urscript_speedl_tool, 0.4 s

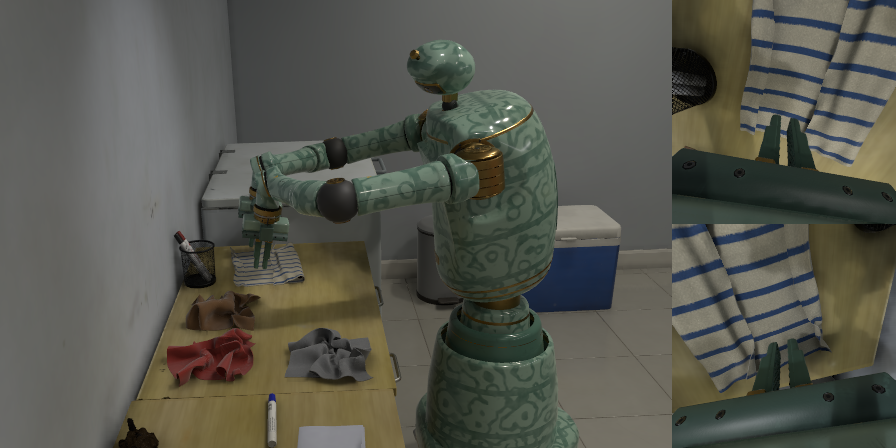R -237 686 1850, -19 98 1, -97 -18 -15, 11. L -208 688 1703, -18 98 1, 97 18 16, 10. Base. Camera 1482, -1 33 94, 100 3 0

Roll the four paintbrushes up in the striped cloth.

speedl(in_tool([0.023, -0.164, -0.035, 0.41, 0.03, 0.24]), a=5) # right
rq_move(247) # right
speedl(in_tool([-0.003, 0.149, -0.035, -0.41, -0.04, 0.24]), a=5) # left
rq_move(253) # left
set_base([0.000, 0.000, 0.000])
